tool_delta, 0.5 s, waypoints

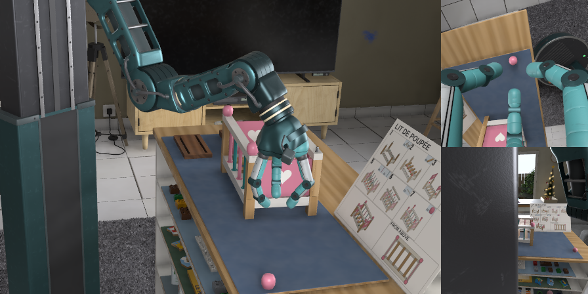R 130 534 1118, 0 100 0, -88 0 48, 37, tips 0 -26 152, 23 13 152, -23 13 152. Base. Camera 795, 1 36 93, 100 -4 0

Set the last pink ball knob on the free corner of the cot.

R489506525500500500509t500495500i505503500m496503500 B500500500
